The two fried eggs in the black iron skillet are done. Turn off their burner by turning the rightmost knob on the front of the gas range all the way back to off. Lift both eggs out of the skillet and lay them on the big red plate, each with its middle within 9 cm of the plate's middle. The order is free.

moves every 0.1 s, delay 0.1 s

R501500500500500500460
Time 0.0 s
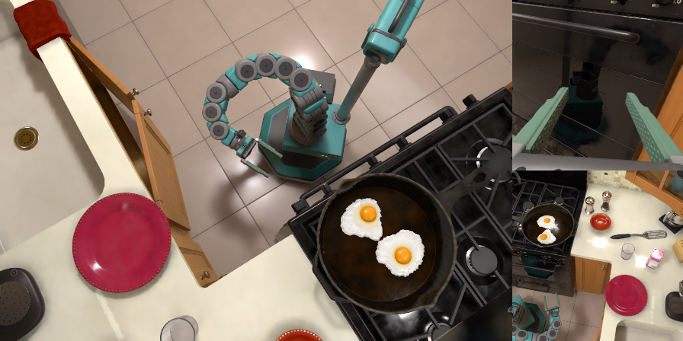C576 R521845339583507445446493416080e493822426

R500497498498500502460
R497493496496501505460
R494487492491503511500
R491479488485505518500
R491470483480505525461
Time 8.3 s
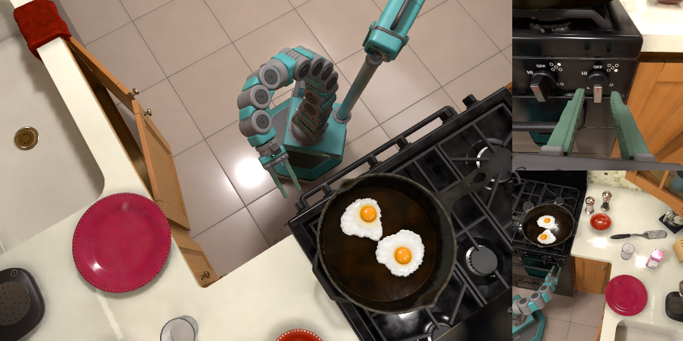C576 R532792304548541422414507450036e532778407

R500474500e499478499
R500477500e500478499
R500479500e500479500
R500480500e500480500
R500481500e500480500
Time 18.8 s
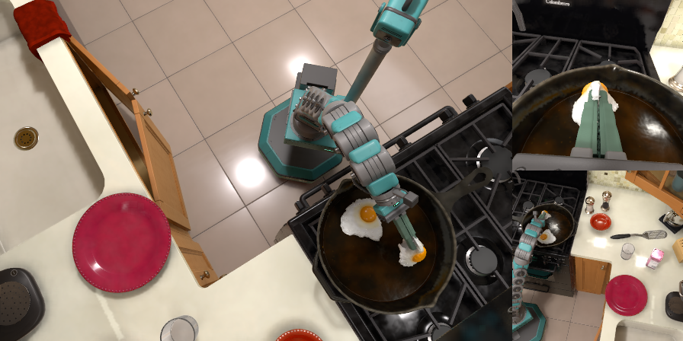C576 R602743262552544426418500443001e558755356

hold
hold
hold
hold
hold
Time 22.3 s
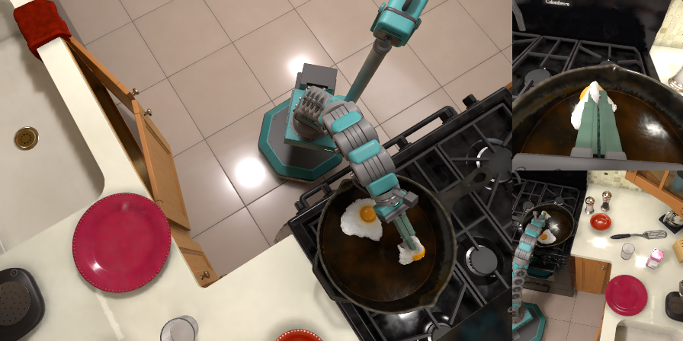C576 R602743262552544426418500443000e558755356

hold
hold
hold
hold
hold
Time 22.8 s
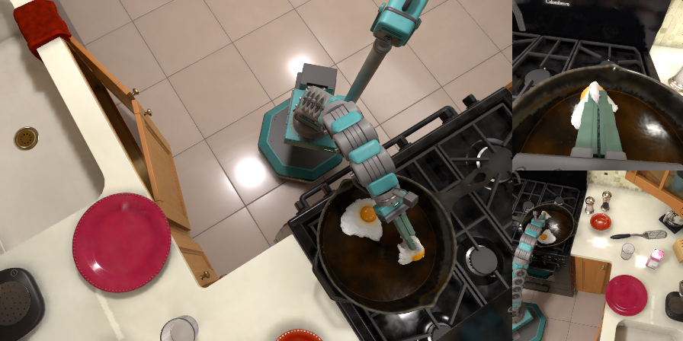C576 R602743262552544426418500443000e558755356

hold
hold
hold
hold
hold
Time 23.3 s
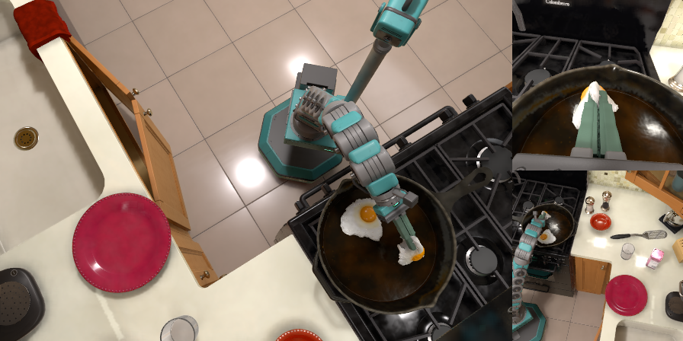C576 R602743262552544426418500443000e558755356

hold
hold
hold
hold
hold
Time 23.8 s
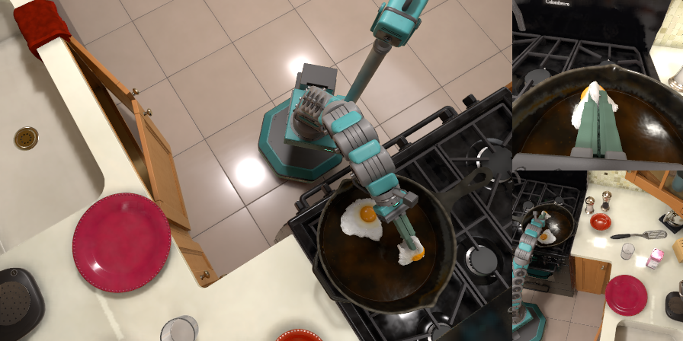C576 R602743262552544426418500443001e558755356

hold
hold
hold
hold
hold
hold
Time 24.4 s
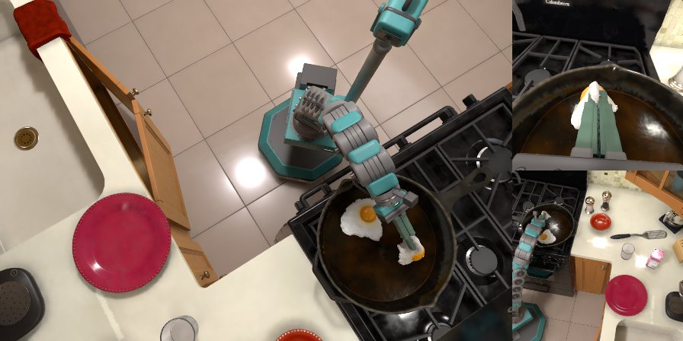C576 R602743262552544426418500443001e558755356

R495494500499501499500
R490488499497502498500
R481480497494503496500
R472473496492505495500
R459471494491508495500
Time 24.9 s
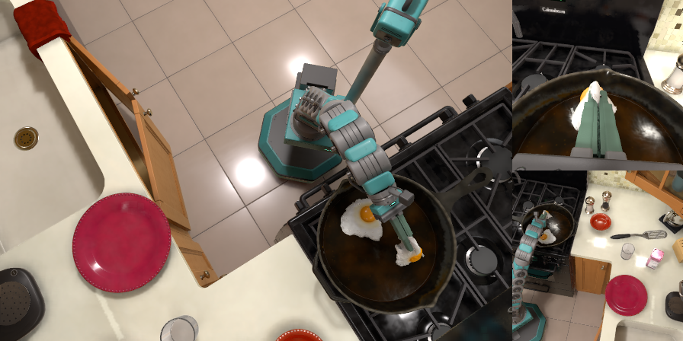C576 R598738260551539423417500445001e556754356

R449475493492510496500
R441485494494512497500
R435494493496514498500
R433498495497515499500
R432500494498515500500
